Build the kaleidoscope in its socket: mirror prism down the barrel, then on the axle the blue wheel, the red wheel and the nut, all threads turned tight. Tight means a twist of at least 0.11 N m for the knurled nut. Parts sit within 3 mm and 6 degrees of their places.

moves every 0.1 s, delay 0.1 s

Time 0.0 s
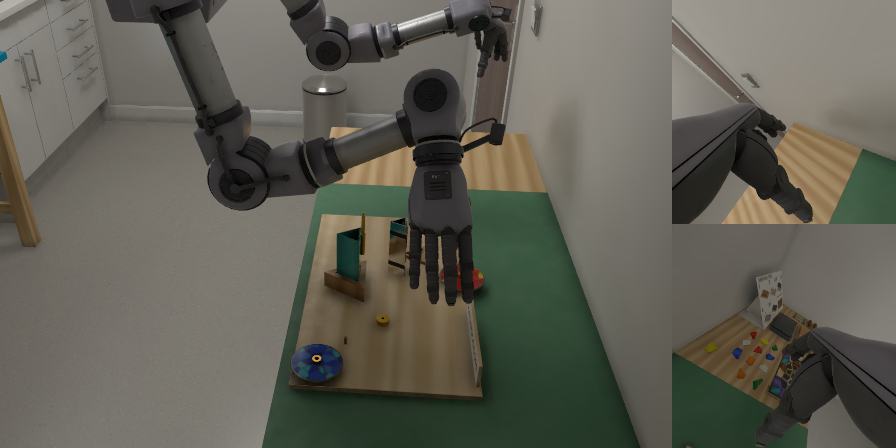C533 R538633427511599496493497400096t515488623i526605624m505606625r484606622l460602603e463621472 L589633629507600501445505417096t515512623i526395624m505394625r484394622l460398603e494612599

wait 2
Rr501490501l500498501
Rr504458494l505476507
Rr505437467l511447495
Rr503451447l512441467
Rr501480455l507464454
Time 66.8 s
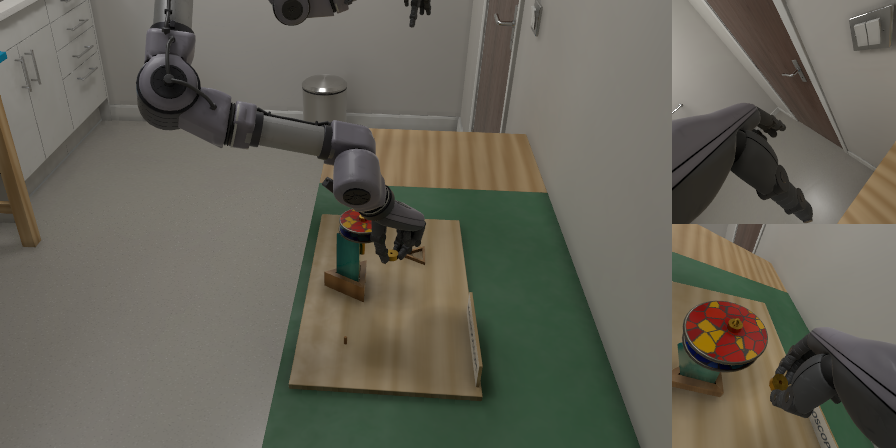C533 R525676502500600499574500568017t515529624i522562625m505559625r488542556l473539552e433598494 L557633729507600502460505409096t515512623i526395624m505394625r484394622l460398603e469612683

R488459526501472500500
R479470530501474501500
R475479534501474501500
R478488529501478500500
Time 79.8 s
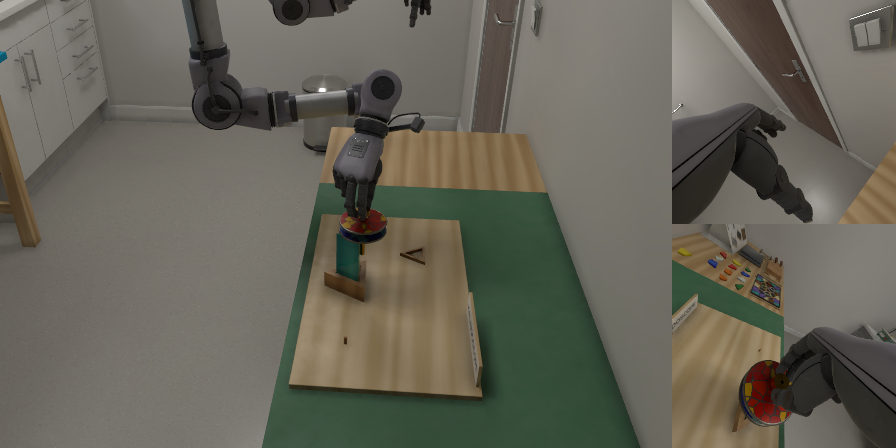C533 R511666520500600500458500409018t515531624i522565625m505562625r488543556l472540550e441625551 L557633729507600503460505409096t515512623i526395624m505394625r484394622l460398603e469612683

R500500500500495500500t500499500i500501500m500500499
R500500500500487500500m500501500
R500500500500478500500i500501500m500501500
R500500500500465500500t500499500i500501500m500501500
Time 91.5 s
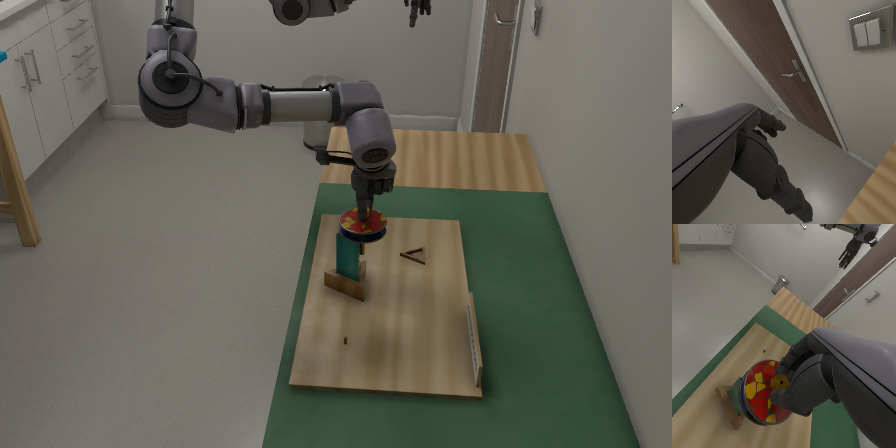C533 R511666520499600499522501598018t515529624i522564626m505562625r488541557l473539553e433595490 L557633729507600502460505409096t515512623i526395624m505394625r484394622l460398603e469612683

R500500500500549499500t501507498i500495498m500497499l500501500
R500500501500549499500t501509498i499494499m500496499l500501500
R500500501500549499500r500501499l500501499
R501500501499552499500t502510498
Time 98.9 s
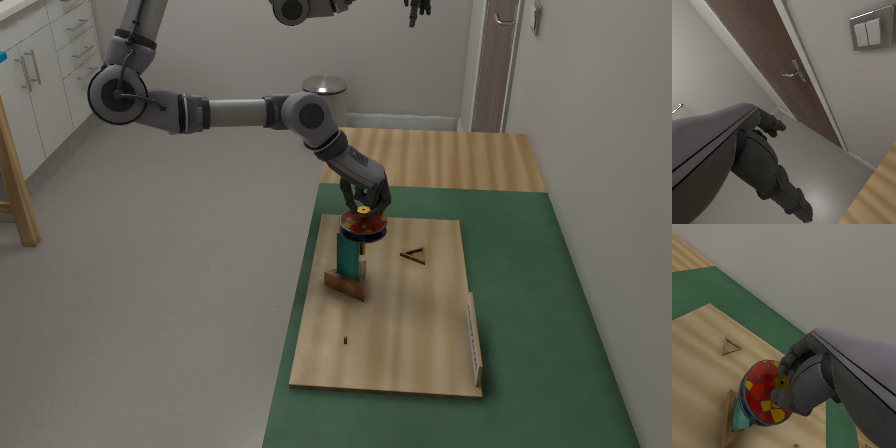C533 R511666521500600501598501481018t515530624i522564625m505563624r488543556l472540551e407607512 L557633729507600502460505409096t515512623i526395624m505394625r484394622l460398603e469612683

R501500500499555500500t502515496m500494498
R500500500498555501500
R500499500499557501500t502514496
R500499500499556501500
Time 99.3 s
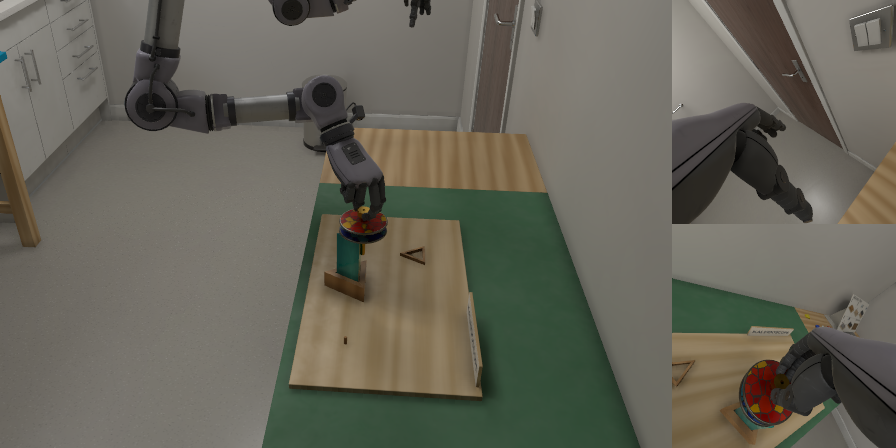C533 R512666520500600501556501417018t515531624i522564625m505563625r488543556l472540551e414620540 L557633729507600503460505409096t515512623i526395624m505394625r484394622l460398603e469612683

R500500500499555501500
R501500500499555501500t501513496m500495498
R500499500499546501500
R500499500499537501500t502512497i500494499
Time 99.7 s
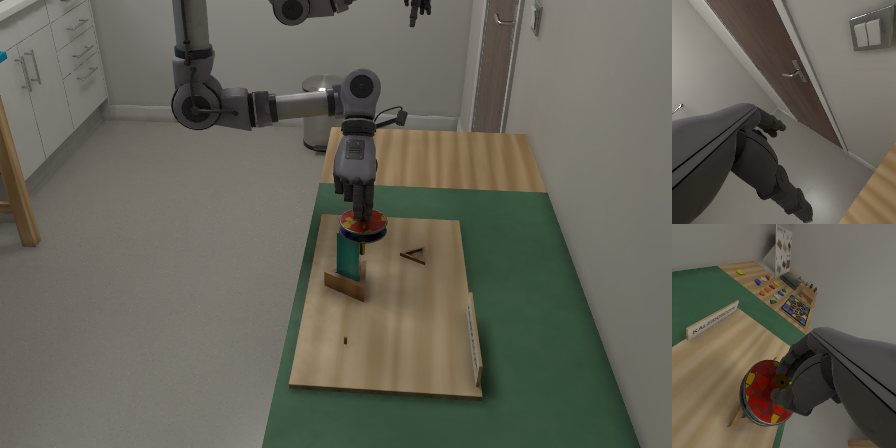C533 R512667520501600501483501401018t515531624i522564625m505563625r488543556l472540551e432625551 L557633729507600503460505409096t515512623i526395624m505394625r484394622l460398603e469612683

R499499500499521502500
R500499500500508501500t502510498i500495499m500496499
R500499500500502501500t501507498i500496499m500497499
Rt501506498i500497499
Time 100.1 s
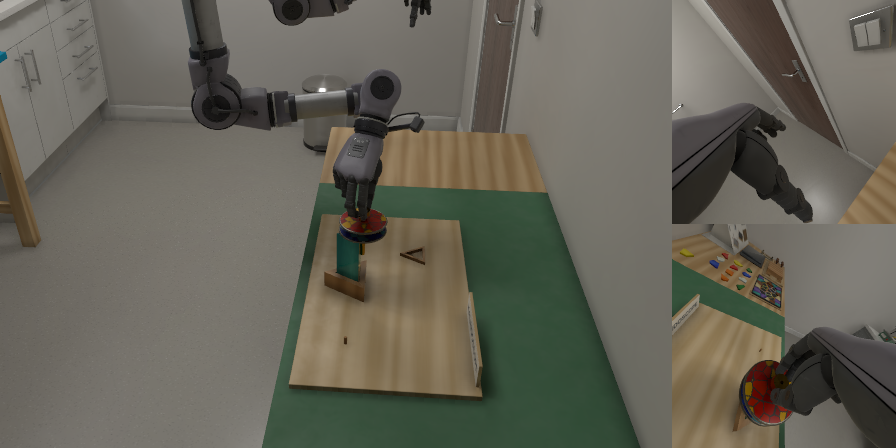C533 R512666520500600500459500409018t515530624i522564625m505563625r488543556l472540551e441625552 L557633729507600503460505409096t515512623i526395624m505394625r484394622l460398603e469612683

R500500500t501505498m500498499l500500501
Rt501505499r500499501
R500500500500498500500t500502500i500499500m500499500
R500500500500496500500t500501500i500501500m500500501r500501500l500500499
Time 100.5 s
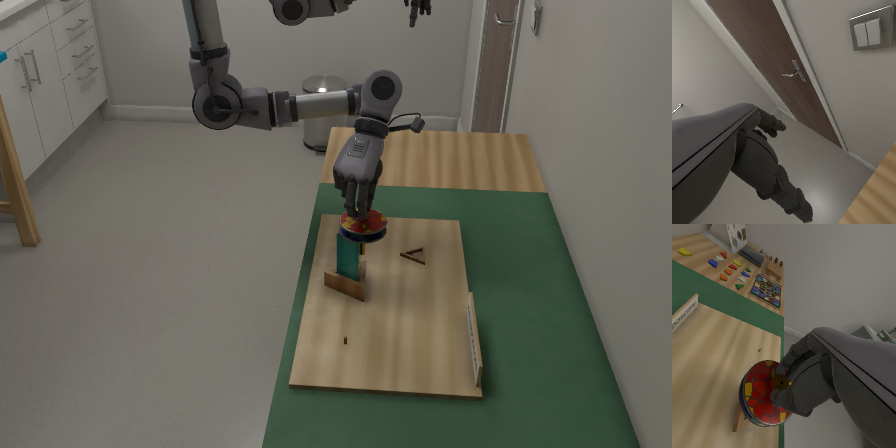C533 R512666520499600500458500409019t515529624i522564625m505563625r488542557l472540551e442625552 L557633729507600502460505409096t515512623i526395624m505394625r484394622l460398603e469612683

R500500500500490500500t500500499m500501500r500501499
R500500500500482500500t500499500i500501500
R500500500500468500500i500501500m500501499
R499500500501456499500t500498500i500502500m500502500
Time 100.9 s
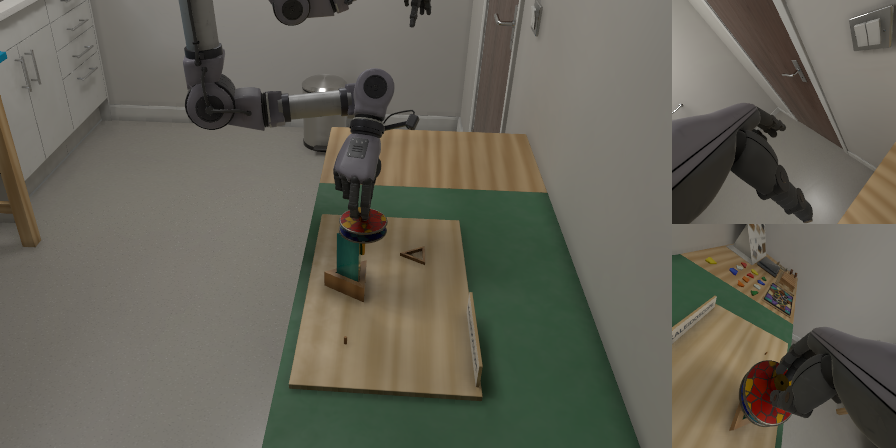C533 R512666520499600500476500403022t515528624i522565625m505565625r488543556l472540550e438625552 L557633729507600502460505409096t515512623i526395624m505394625r484394622l460398603e469612683

R499500500501447499500t500496500i500504500m500505500r500499502l500499502
R499500499500445499500t500496500r500499505l500499504
R500500500500445499500r500499505l501498506
R500500500500443499500t500499500r500499505l500498505
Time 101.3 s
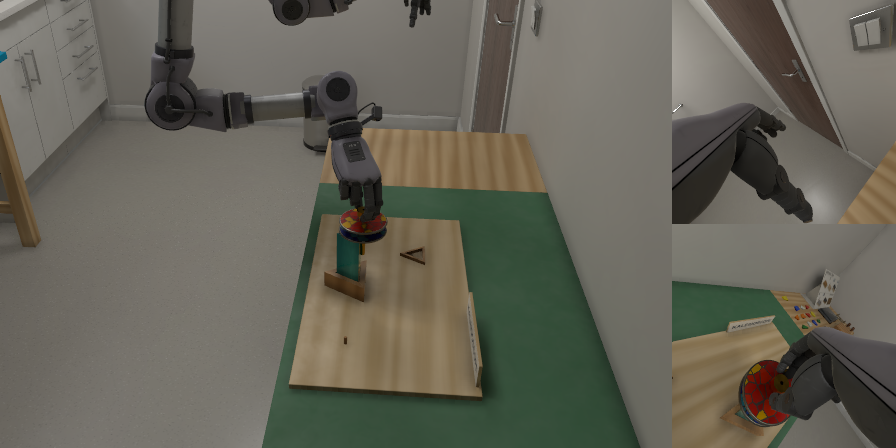C533 R512666520499600500548501412030t515524624i522569625m505569625r488542559l473539553e421623547 L557633729507600502460505409096t515512623i526395624m505394625r484394622l460398603e469612683

R500499500500445499500r500499505l500499504
R500499500501445499500r500498504l500500503
R500499500501444500500
R500500500501444500500
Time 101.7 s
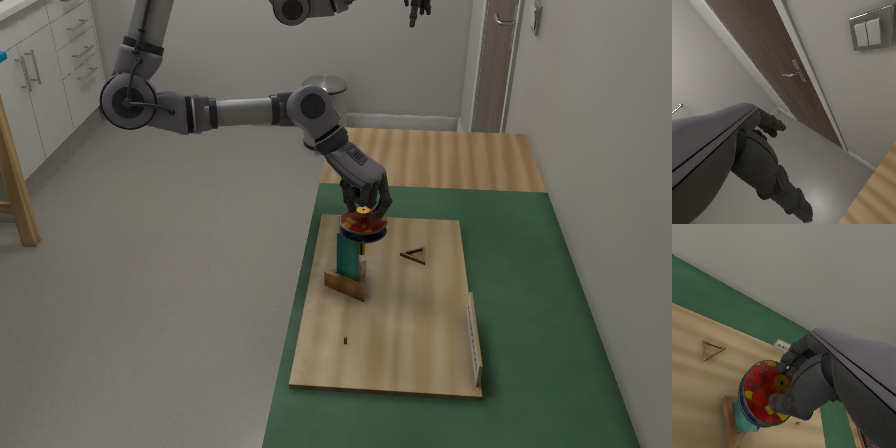C533 R512667521499600499596501471031t515524624i523570625m505570625r489540565l473538559e408614525 L557633729507600502460505409096t515512623i526395624m505394625r484394622l460398603e469612683

R500499500501445500500r500500501
R500500500502447500500
R500500499502450500500
R500499499501451500500
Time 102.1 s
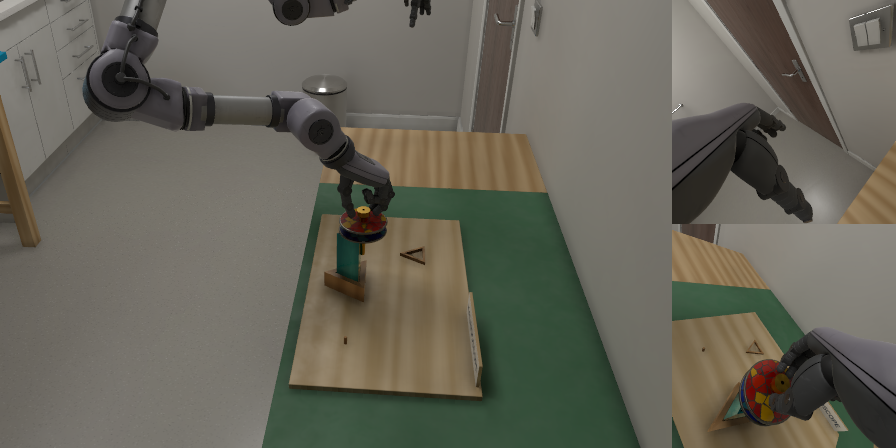C533 R511667521499600499589501546031t515524624i523570625m505570625r489540566l473538559e413597497 L557633729507600502460505409096t515512623i526395624m505394625r484394622l460398603e469612683

R500499499501451500500
R500499500501449501500
R501498501502447501500
R501498501502445501500
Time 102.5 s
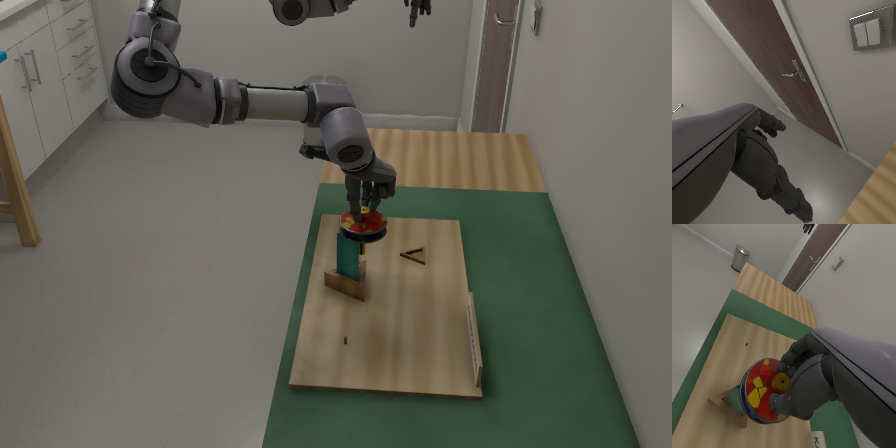C533 R511667520500600499538501592031t515524624i523570625m505570625r489540566l473538559e427591487 L557633729507600503460505409096t515512623i526395624m505394625r484394622l460398603e469612683

R500499501501444501500
R500499501500445501500
R500499501500452501500
R501499500500462501500
